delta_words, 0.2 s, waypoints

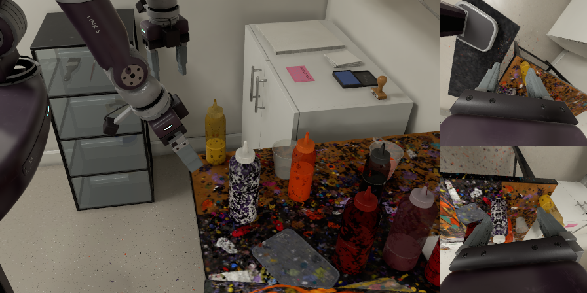R -73 510 678, 37 91 21, -42 -4 91, 94. L -121 451 897, 1 100 0, 88 -1 47, 56. Camera 683, 0 60 80, 100 0 0

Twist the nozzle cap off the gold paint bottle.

R right 6 down 27 away 50 tipaway 7 ccw 7 tipright 12 L right 38 down 5 near 17 cw 37
